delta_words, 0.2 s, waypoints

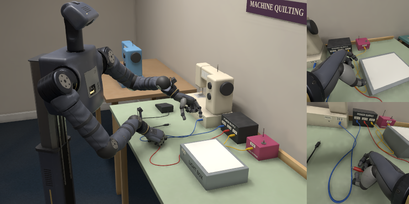R 12 898 1714, 3 88 47, 100 0 -6, 11, tips 18 29 106, 17 66 108, 6 43 74, -10 40 66, -21 39 59. L 186 704 1615, 20 79 -58, -95 0 -33, 48, tips 15 -4 124, 15 -89 125, 6 -43 74, -10 -40 66, -21 -39 60. Base. Camera 894, 0 36 93, 100 1 0

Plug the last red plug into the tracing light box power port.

R down 2 near 1 tipaway 0 close 7t500505500i501495500m500500499r500500500l500500499 L right 0 tipaway 0 open 1t499500499i500500500m500500499r500500500l500500500 B500500500
